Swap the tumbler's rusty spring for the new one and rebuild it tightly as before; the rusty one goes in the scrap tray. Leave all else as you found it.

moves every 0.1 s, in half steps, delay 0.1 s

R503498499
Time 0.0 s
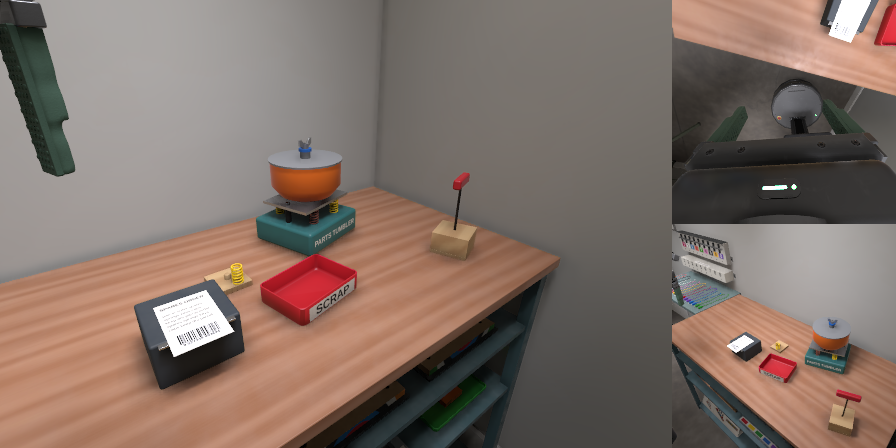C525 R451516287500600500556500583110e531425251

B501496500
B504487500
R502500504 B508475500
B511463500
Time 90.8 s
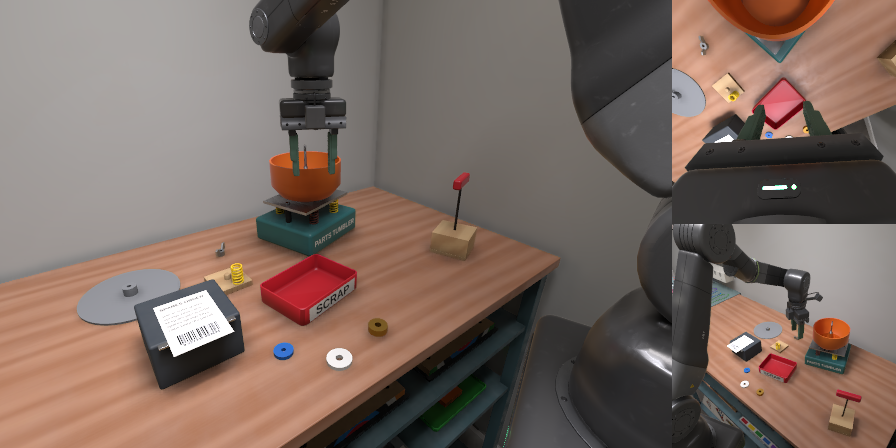C525 R489547415500600500598500519055e531441348

R484468592
R483474594
R482480596
R483488594
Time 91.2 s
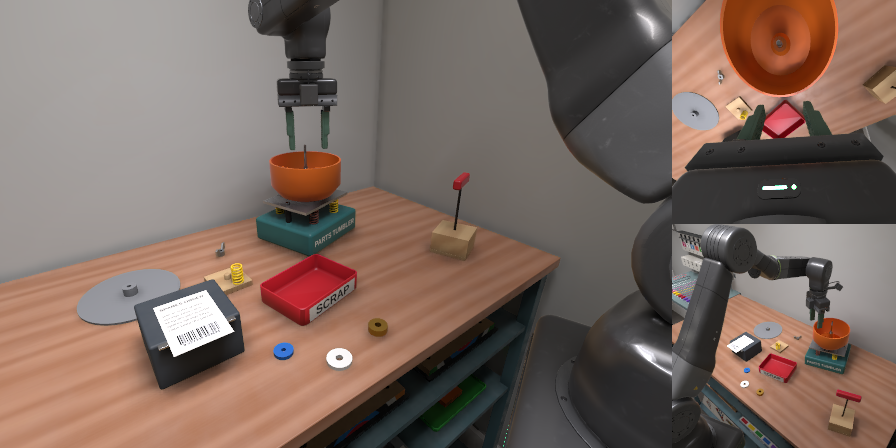C525 R485541437500600500598500519055e527451361

R486494584
R489498567
R494498535
R498498508
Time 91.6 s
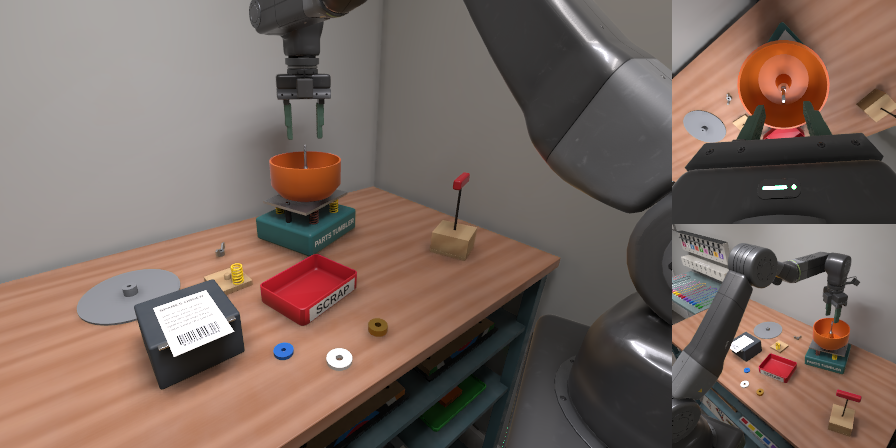C525 R482541452500600499598500519055e523462371

hold
hold
hold
hold
R501522498
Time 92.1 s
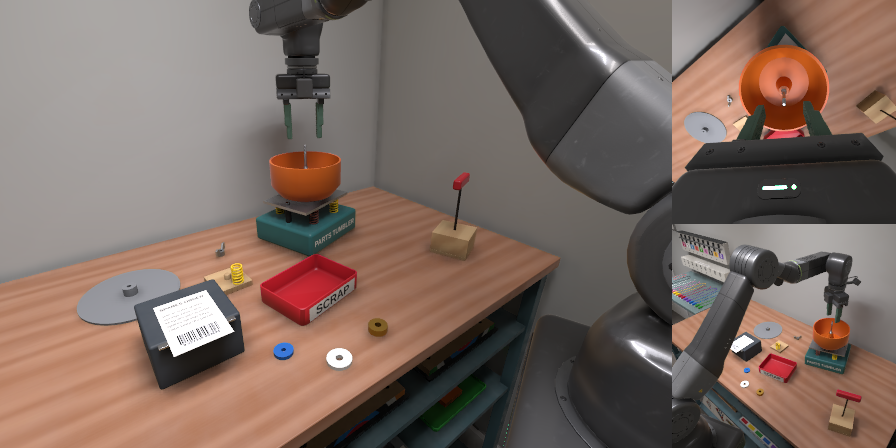C525 R482541452500600500598500519055e523462371

R501548498
R501570498
R499578497
R502572497
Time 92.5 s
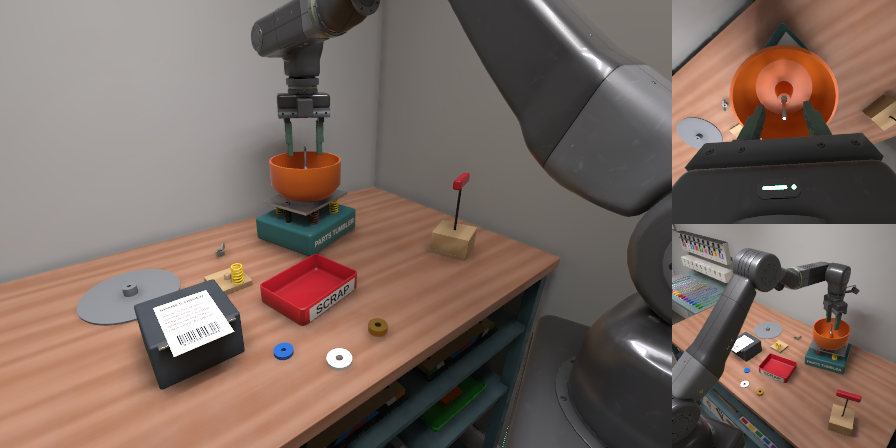C525 R482553452500600500598500519055e522465373

R502556497
R502530497
hold
hold
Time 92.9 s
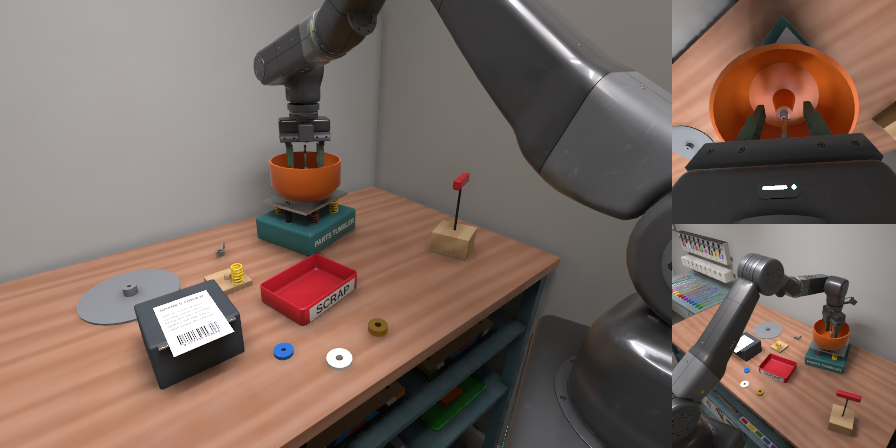C525 R482563452500600500598500519055e520469375

R501498498500500500460
R501498498500500500460
R499498497500500500460
hold
R502498497500500500460
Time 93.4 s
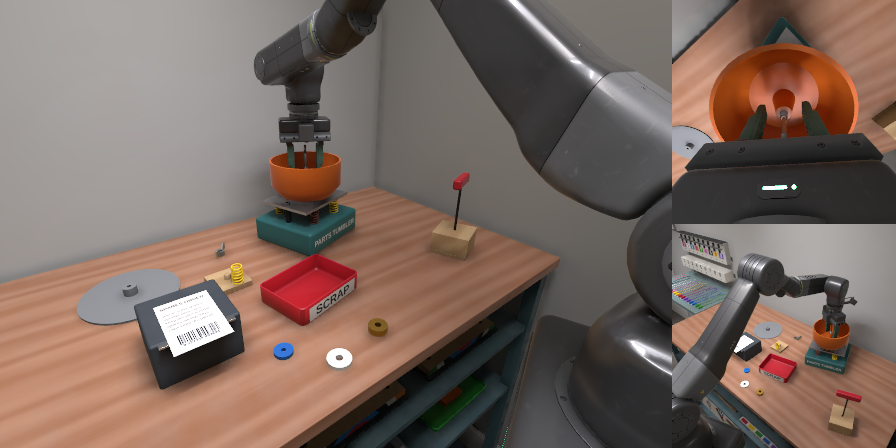C525 R482563452500600500598500519029e520469375

R502498497
hold
hold
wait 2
R501470498
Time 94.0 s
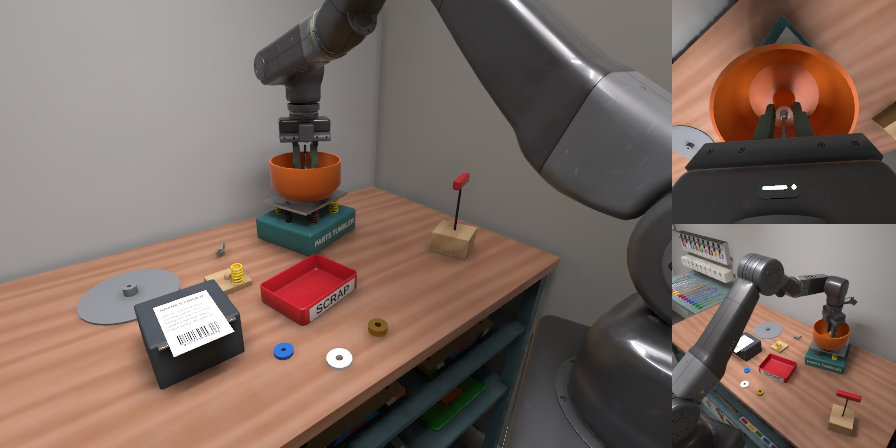C525 R482563452500600500598500519025e520469375

R501440498
R500410496
R500396496
R499394497
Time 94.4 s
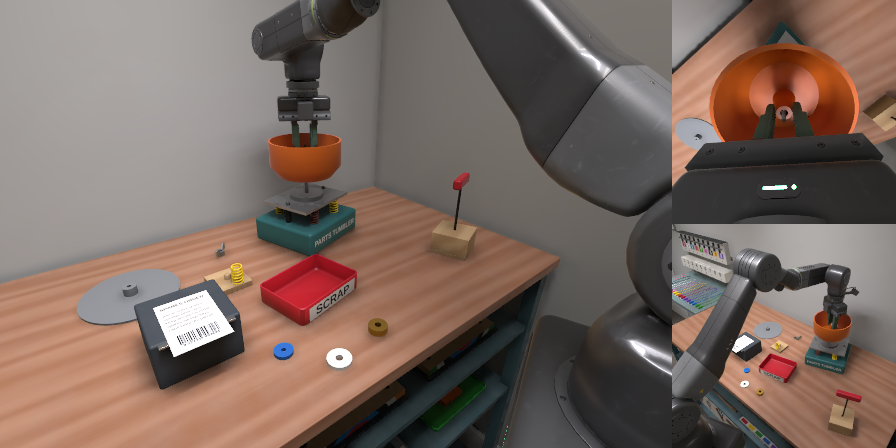C525 R482546452500600500598500519025e522463372

R503404499
R514418503
R533436510
R564462521
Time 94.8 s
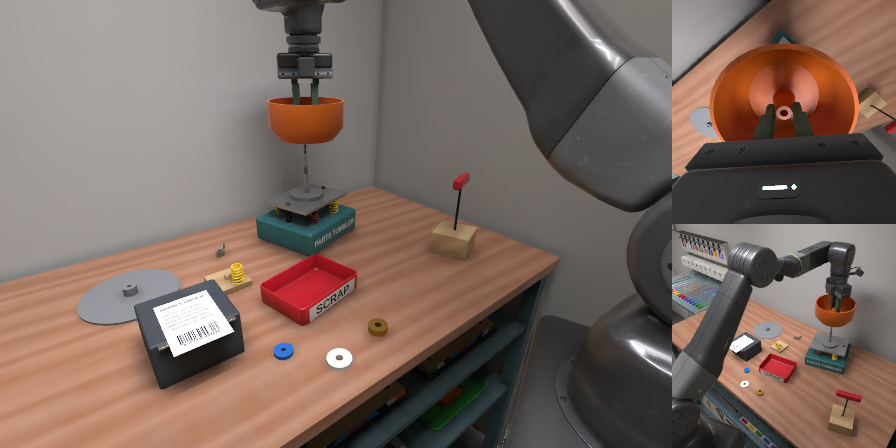C525 R485528453500600500598500519025e526459370

R587484529
R597506535
R596522534
R592538532
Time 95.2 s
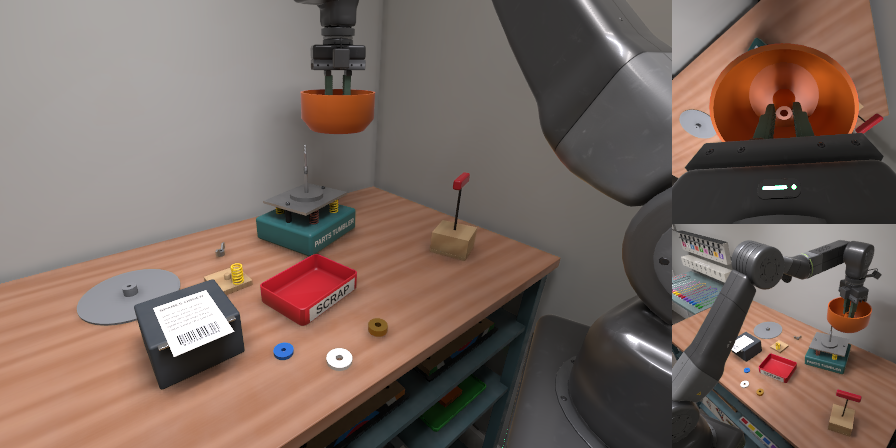C525 R503528460500600499598500519025e533457373

R587546529
R581558528
R574568524
R566576522
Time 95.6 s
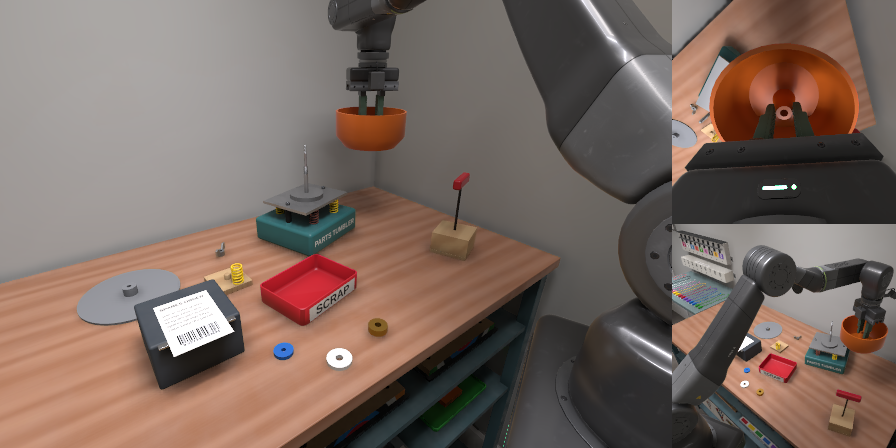C525 R522540467500600500598500519025e541459378

R558580519
R551588515
R543592513
R533596510
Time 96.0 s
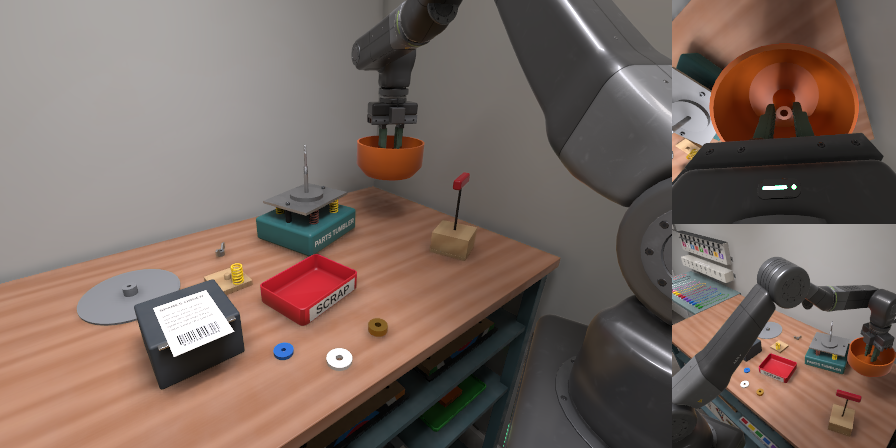C525 R535562472500600499598500519025e546467388

R526598508
R519598504
R511592501
R505570499
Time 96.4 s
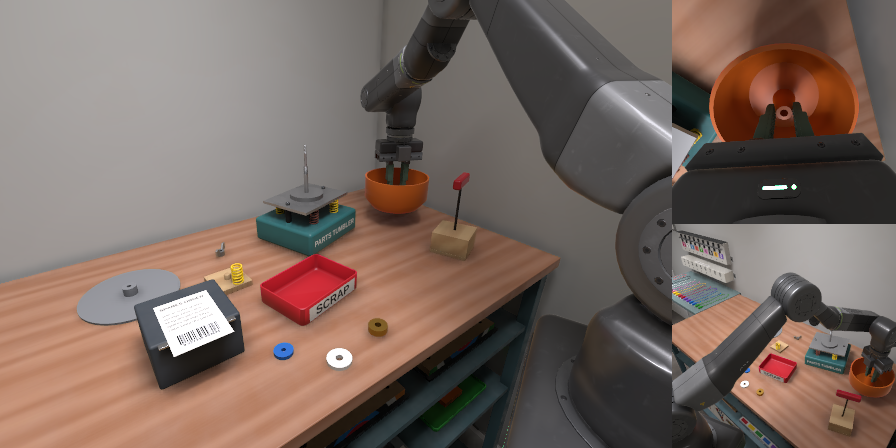C525 R540585474500600499598500519025e546478395

R502544497
R501518498
R499504497
hold
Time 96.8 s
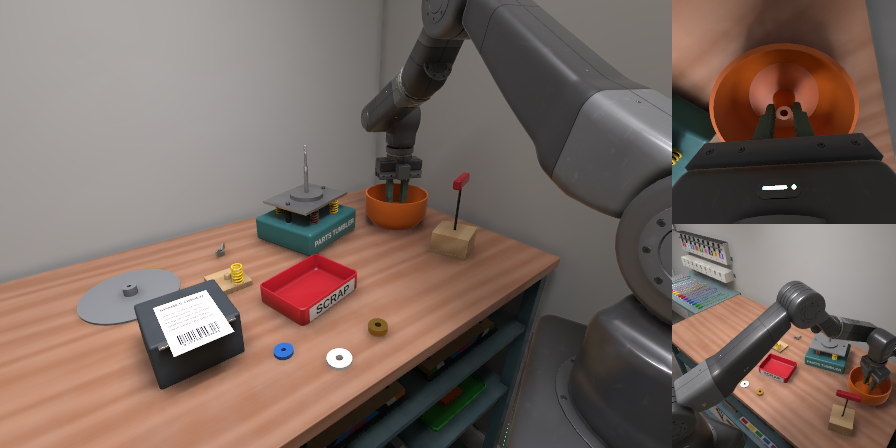C525 R540591474500600500598500519025e546481397

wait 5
R499498497502500501529
hold
hold
hold
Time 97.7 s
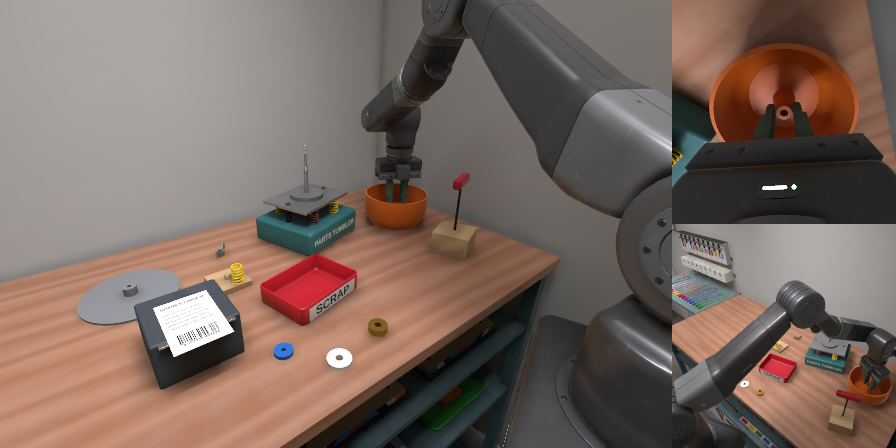C525 R540591474500600500598500519025e546481396

hold
hold
hold
hold
R502464497
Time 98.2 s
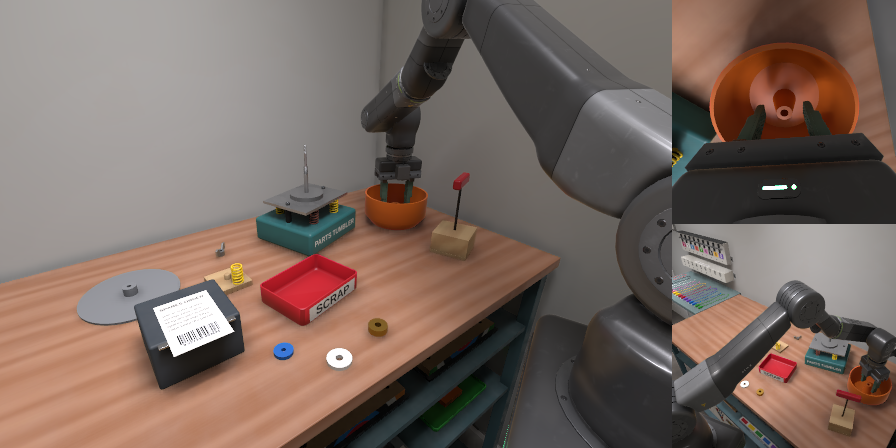C525 R540591474500600500598500519054e546481396

R502430497500502500490
R503408495500510500500
R506400490500518500500
R517400475500528500500
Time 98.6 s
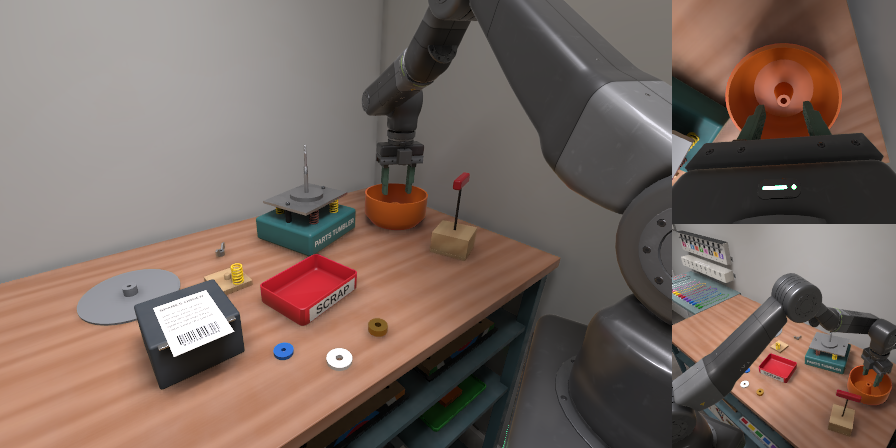C525 R540576473500600500599500513050e548471391

R528408459500536500500
R540422442500538500500
R548438428500540500500
R555458421500540500500
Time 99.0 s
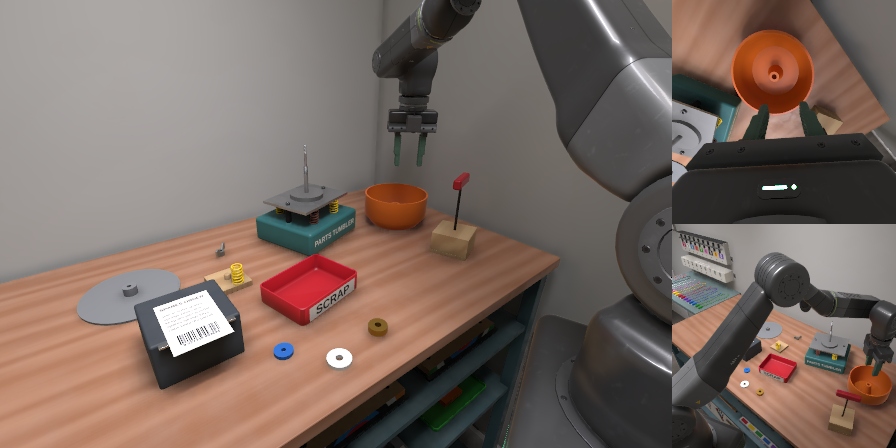C525 R546559465500600501600500490044e552458382

R559472416498540499500
R561486413498540499500
R560496415500538500500
R554502422500534500500
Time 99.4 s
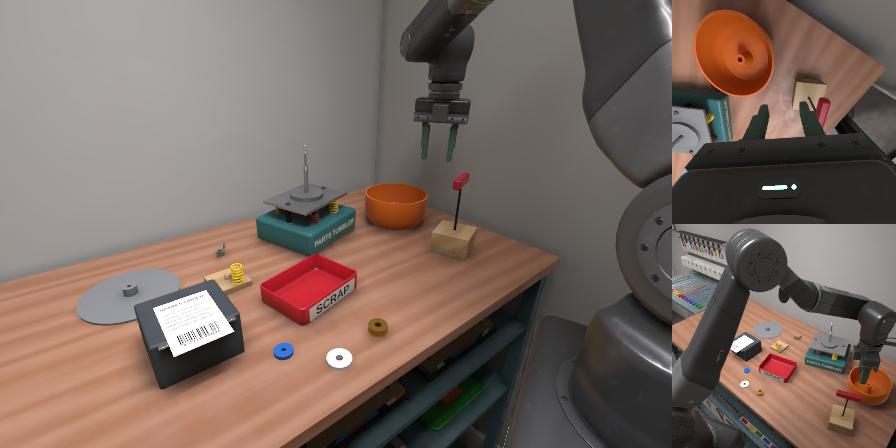C525 R560553445500600501590500457044e561442365

R543502437500528500500
R524502463498516499500
hold
hold
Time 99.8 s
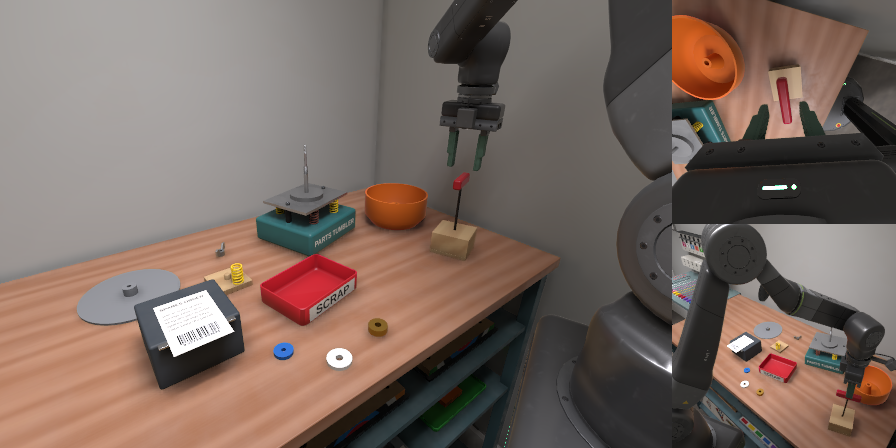C525 R568553434500600500581500442044e564438360

R500498500
hold
hold
R499526497499496502500
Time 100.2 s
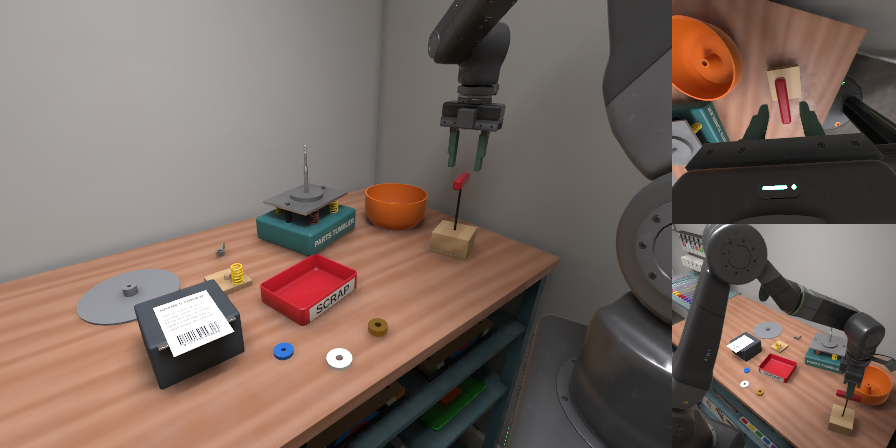C525 R568553434500600500581500442044e564438361

R499552495497494501500
R499562495496494500500
R498556496496494500500
R499532497
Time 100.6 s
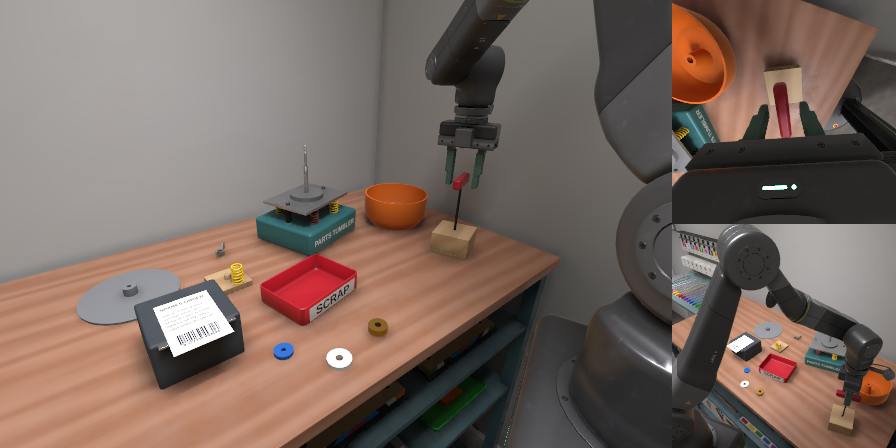C525 R567566434500600497584498446044e563444368

R499508497500498500500
hold
R499498497500500500460
R501498498500500500460
R501498498500500500460
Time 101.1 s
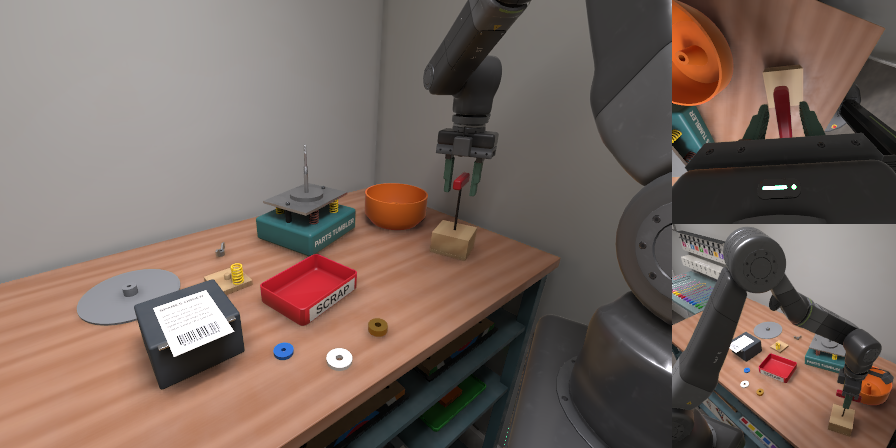C525 R567567434500600497585498447044e562444369

hold
R499500497500500500465
hold
hold
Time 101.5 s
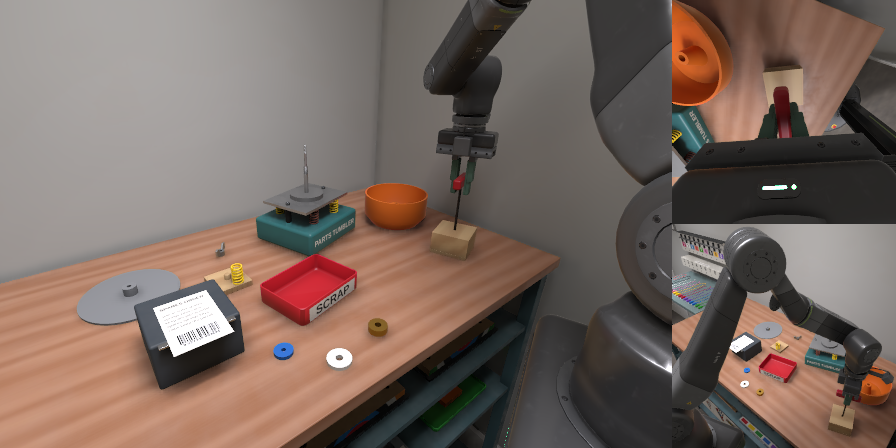C525 R567567434500600496585498447016e562444369

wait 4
R501470498
R500440500
R498424499502504501500
R492424502500508500500
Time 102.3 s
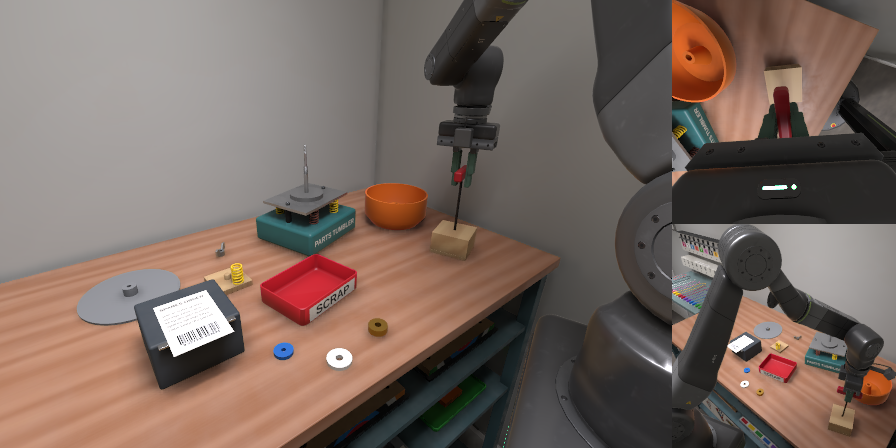C525 R567559434500600497584498446016e563440363

R464430514500520500500
R433440524503532499500
R413456531503538499500
R405466533502540501500
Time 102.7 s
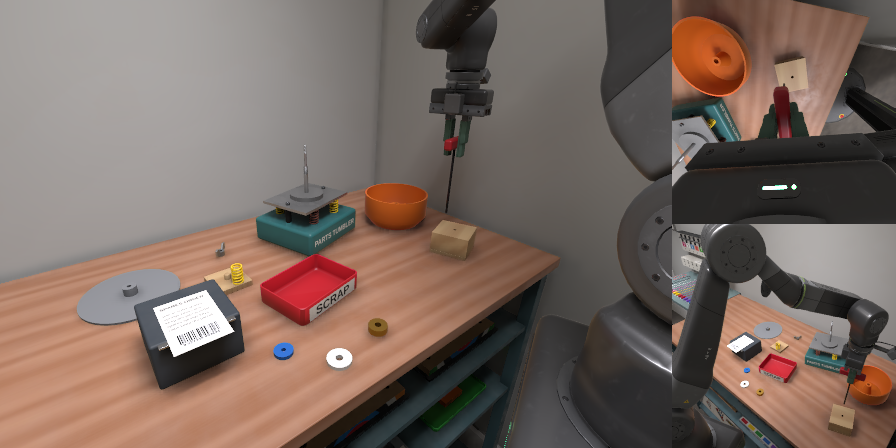C525 R557544438500600498573498432016e559439360

R401474536502540501500
R400478535502542501500
R400484535502542501500
R401486536502540501500
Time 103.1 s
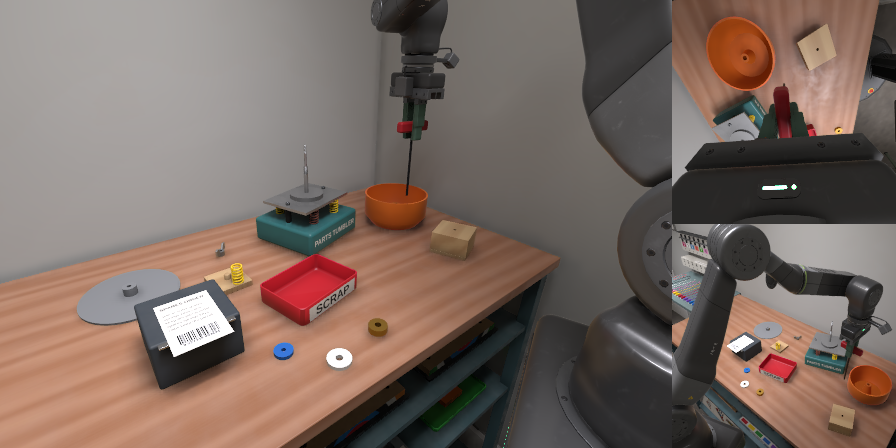C525 R538540446500600498551499414016e552442363

R400488537502540501500
R399492536502542501500
R400494535503542499500
R402496534503540499500
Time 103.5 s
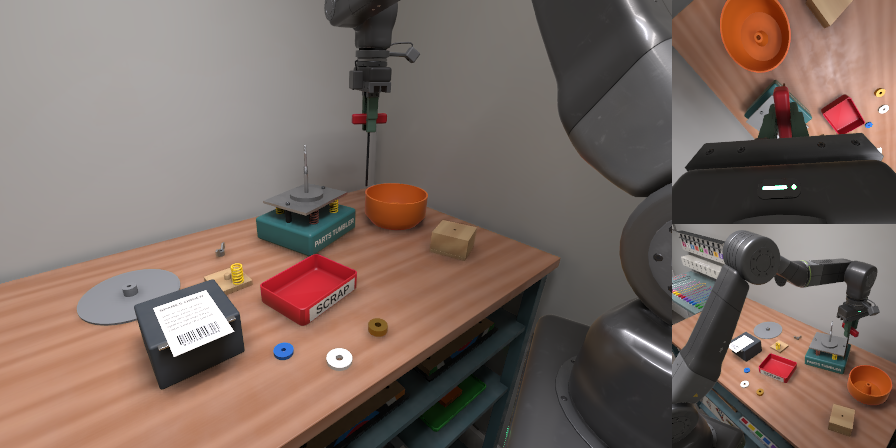C525 R512537455500600499518499402016e537454371

R413496531502536501500
R431498525500528500500
R461498512500516500500
R487498502502506501500
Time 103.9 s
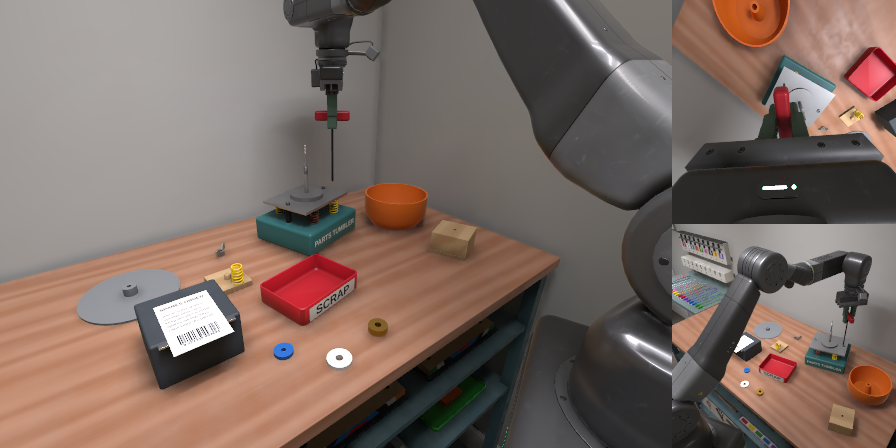C525 R495537462500600500494500400016e528464377

hold
hold
R492508509
R486518520
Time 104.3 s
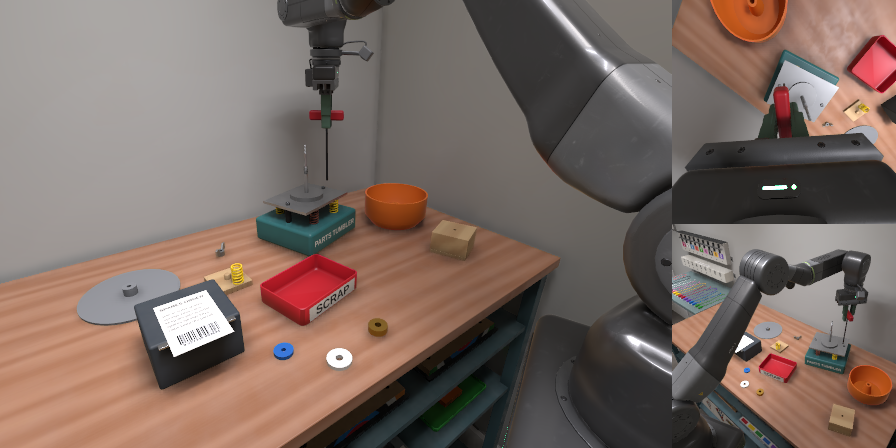C525 R494537462500600500492500400016e528464377

R488520516
R495516504
R499512497
R502512497
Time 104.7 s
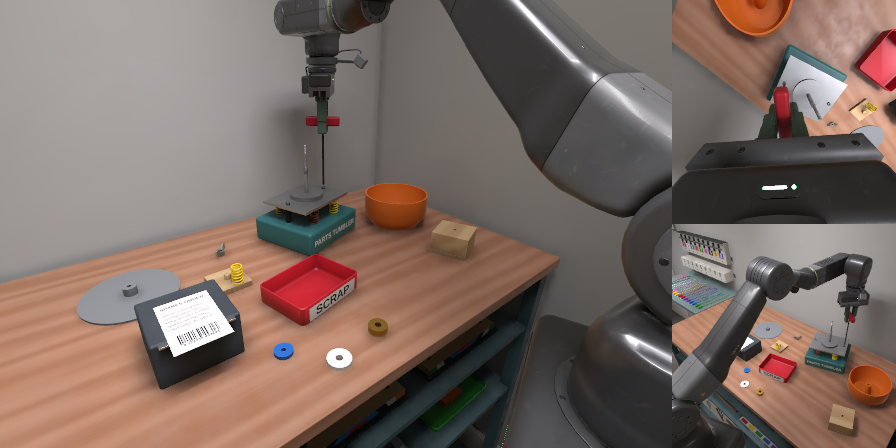C525 R492542466500600500492500400016e526470380

R501508498
hold
hold
R501500498500456500500
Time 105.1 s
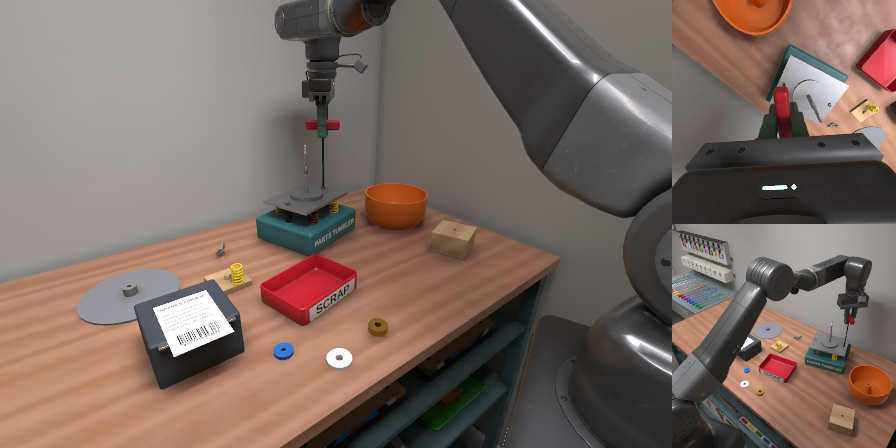C525 R492543466500600500492500400016e526470380

R501500498501412498500
R501500498501398498500
R501500498501396498500
R501500498500396500500
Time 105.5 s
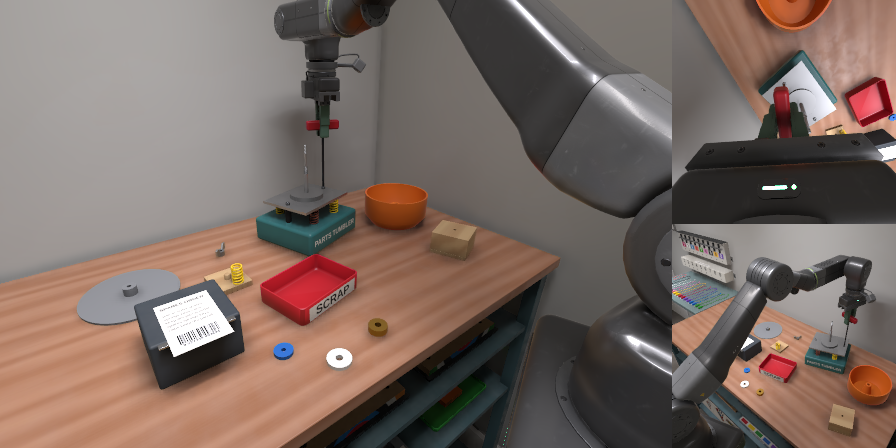C525 R492543466500600500552500414016e526470381

R501500498502396501500
R501500498503396499500
R499500497503396499500
R501500498501396498500
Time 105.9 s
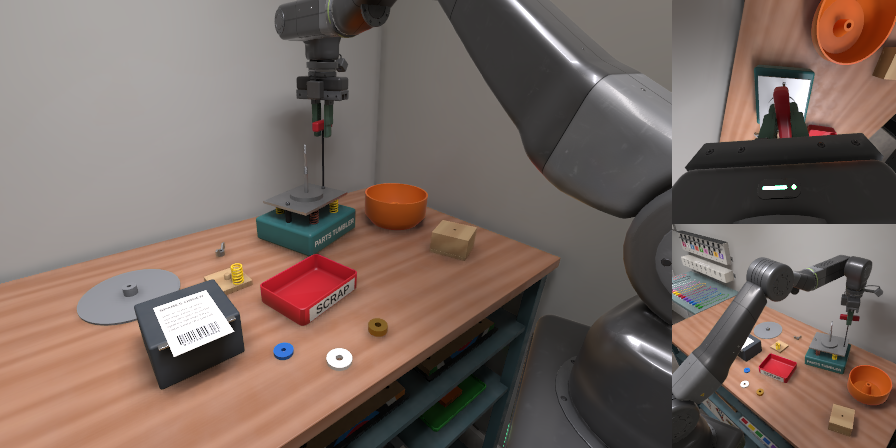C525 R492543466500600500597500477016e526470381

R501500498500396500500
R501500498502396501500
R499500497503396499500
R499500497503396499500
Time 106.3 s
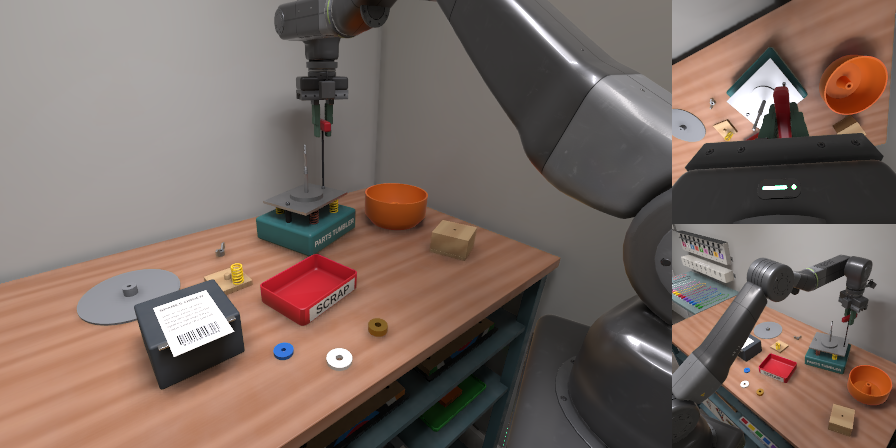C525 R492543466500600500590500544016e526470381

R499500497502396501500
R501500498502396501500
R499500497502396501500
R499500497502396501500
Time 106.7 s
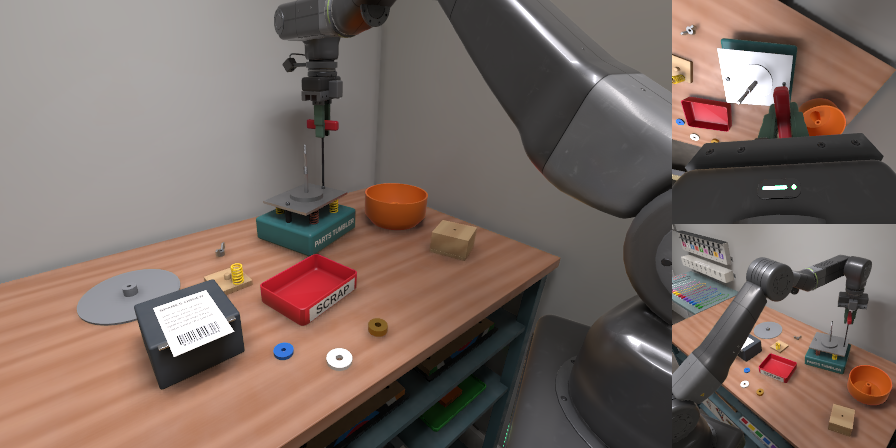C525 R492543466500600500522500597016e526470381

R499500497502396501500
R499500497500396500500
R499500497500396500500
R499500497502396501500
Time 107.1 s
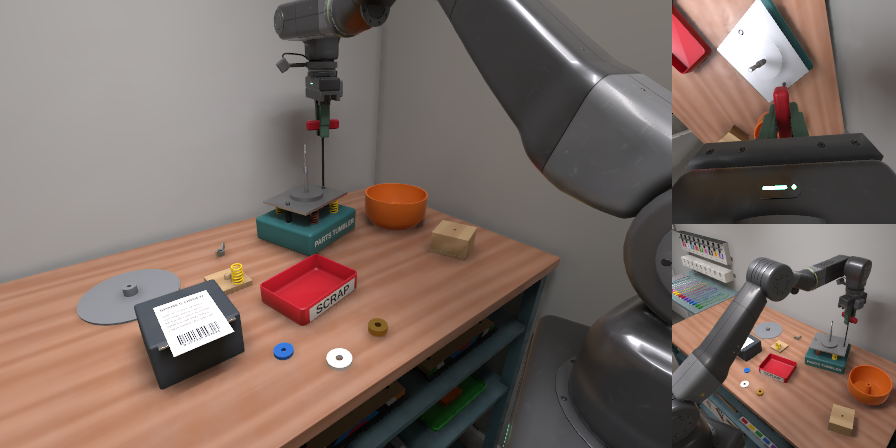C525 R492543466500600500455500589016e526471381

R500500496502396501500
R501500498502396501500
R501500498500396500500
R501500498500396500500
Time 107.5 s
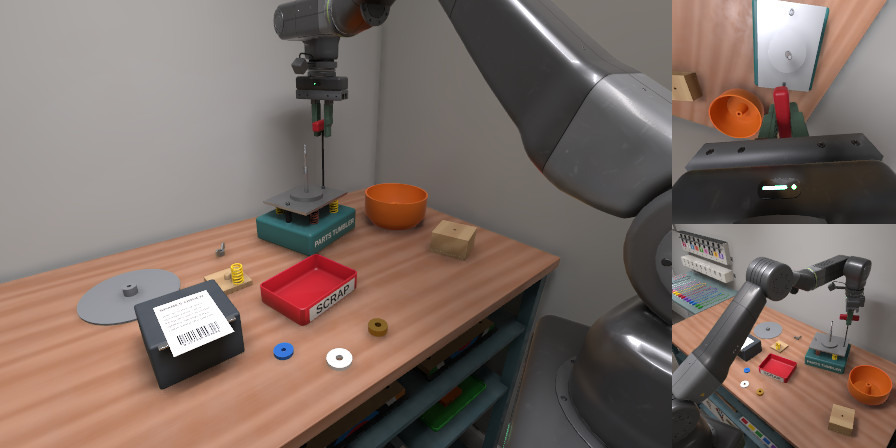C525 R492543466500600500402500521016e526470381

R500498496502404501500
R500492496502446501500
R499486497500498500500
R499486497500550500500
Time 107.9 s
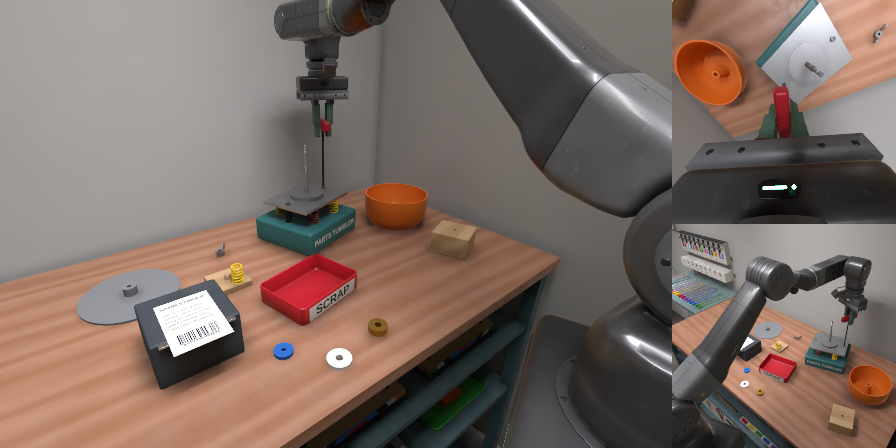C525 R492542466500600500405500469016e526470380

R502494497500586500500
R502498497500602500500
R501498498500604500500
R499498497500604500500
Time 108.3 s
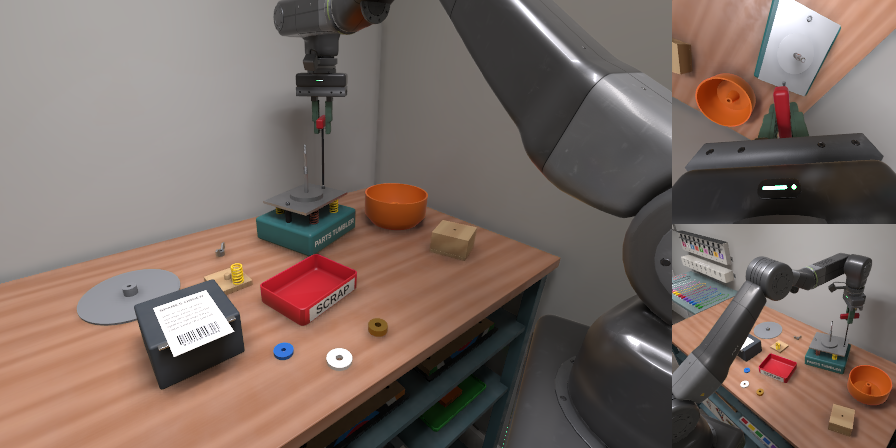C525 R492541466500600500406500533016e526470380

R499498497500604500500
R500498496500604500500
R500498496502606501500
R501498498502606501500
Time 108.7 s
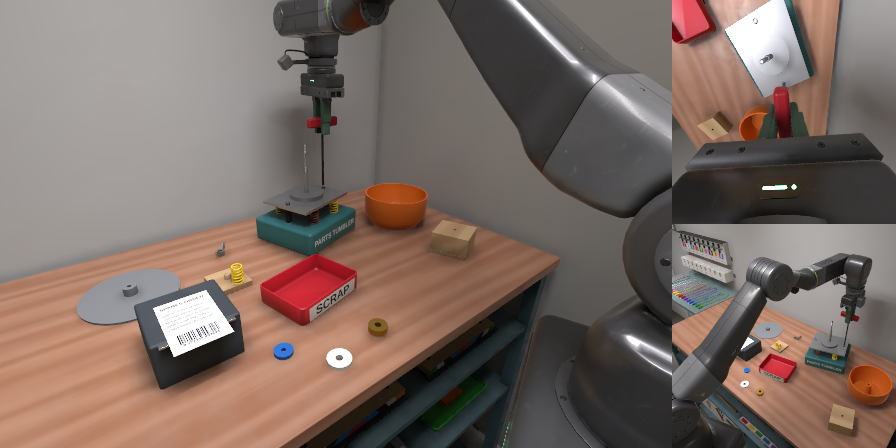C525 R491541466500600500449500586016e526470380

R501498498500604500500
R501498498500604500500
R500498496500606500500
R500496496500606500500
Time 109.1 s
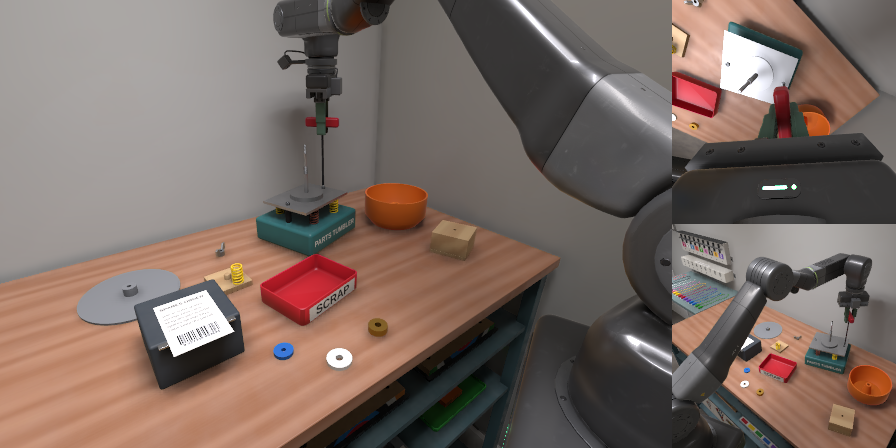C525 R491541466500600500527500596016e526470380

R501498498500604500500
R501498498499604502500
R501498498501604503500
R502496497502604501500
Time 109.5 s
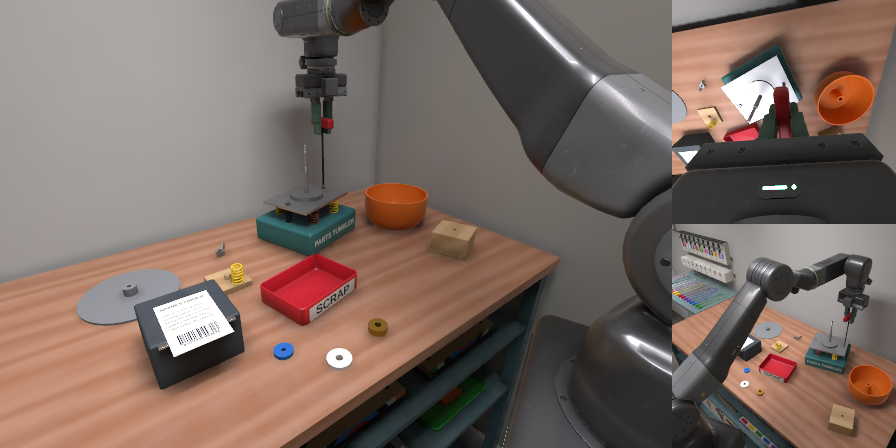C525 R491541466500600500593500538016e526470380

R502498497500606500500
R500498496500606500500
R501498498500604500500
R501498498500604500500
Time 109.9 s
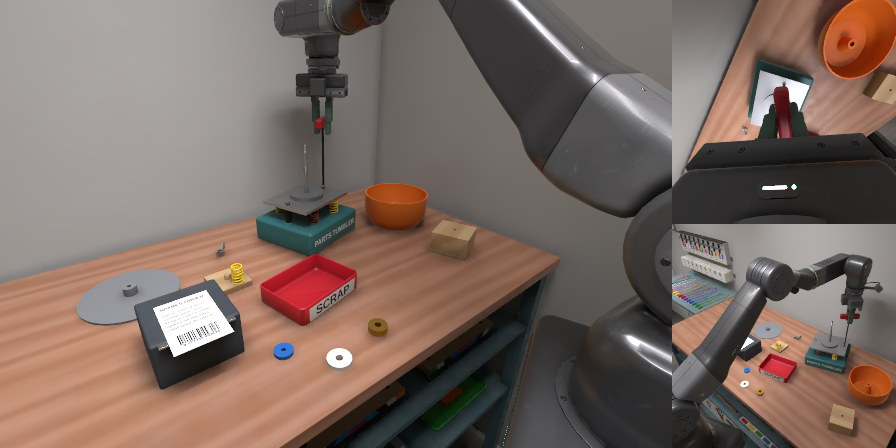C525 R492541466500600500591500459016e526470380

R502498497500606500500
R500498496502606501500
R500498496502604501500
R502498497500604500500
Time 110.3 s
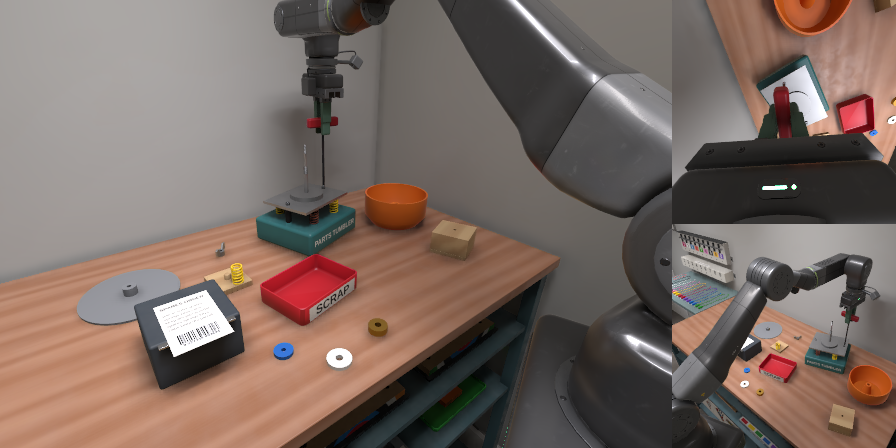C525 R492541466500600500543500410016e526470380

R501498498500598500500
R499504497500560500500
R500508496500520500500
R502506497
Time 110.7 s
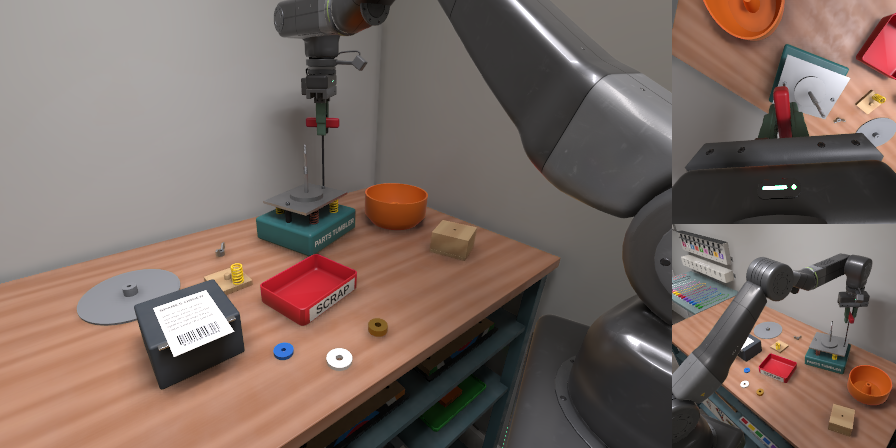C525 R492542466500600500478500402016e526470380

hold
hold
hold
R499500497501456498500
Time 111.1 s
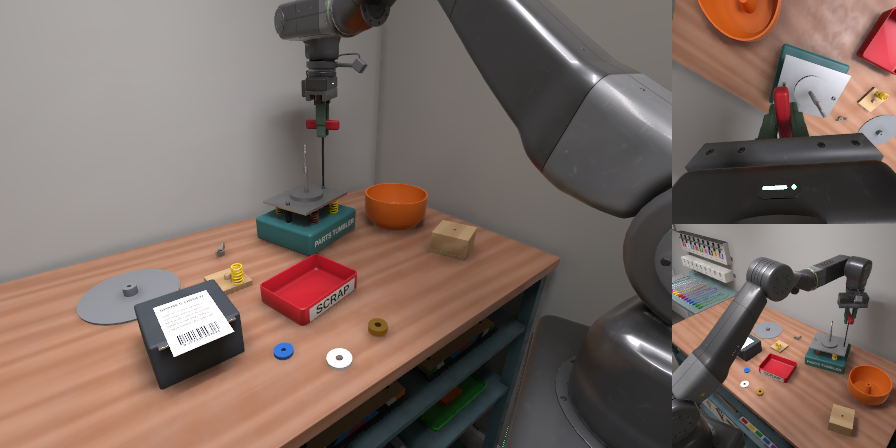C525 R492543466500600500478500402016e526470381

R499500497501410498500
R501500498500394500500
R501500498500394500500
R501500498502394501500
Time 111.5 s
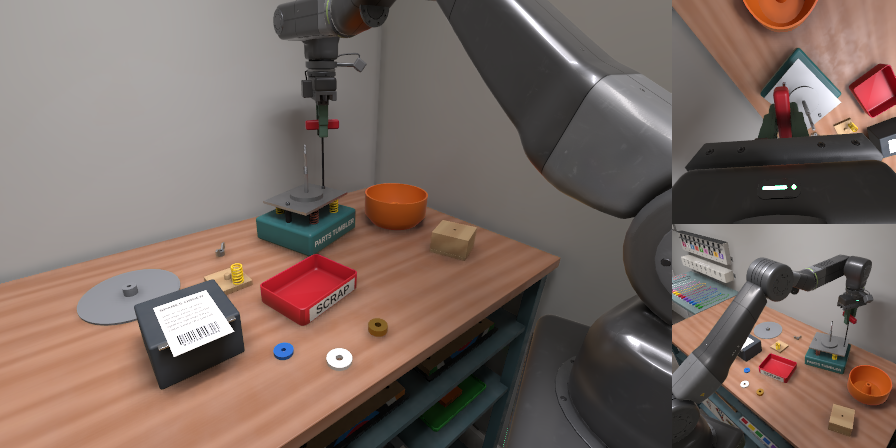C525 R492543466500600500531500405016e526471381

R501500498503392499500
R501500498503392499500
R501500498501394498500
R500500500501394498500
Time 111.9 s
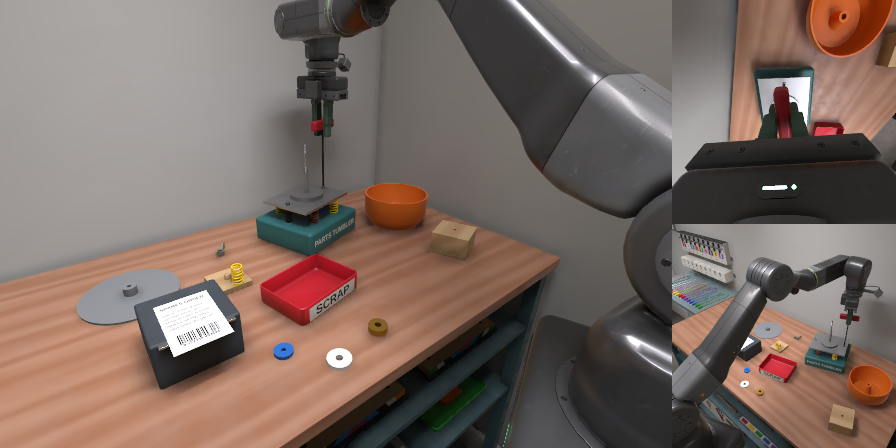C525 R492543466500600500594500466016e526470381

R499500497501392498500
R499500497502392501500
R501500498502392501500
R501500498502394501500
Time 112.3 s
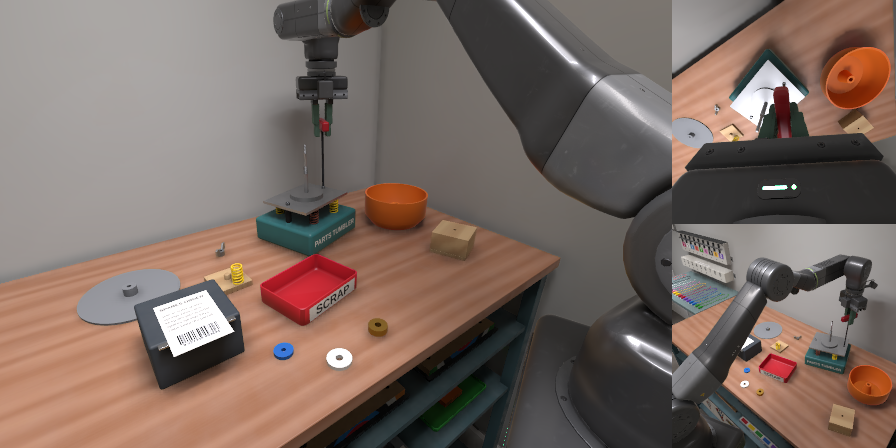C525 R492543466500600500589500545016e526471381

R499500497503394499500
R499500497503392499500
R498500499500392500500
R500500500500394500500
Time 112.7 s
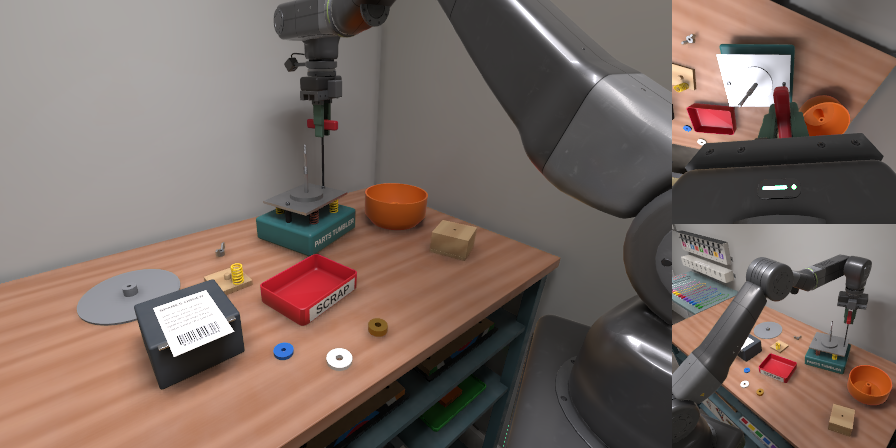C525 R492543466500600500529500596016e526471381

R499500497502394501500
R500500496502392501500
R499500497502392501500
R499500497502394501500
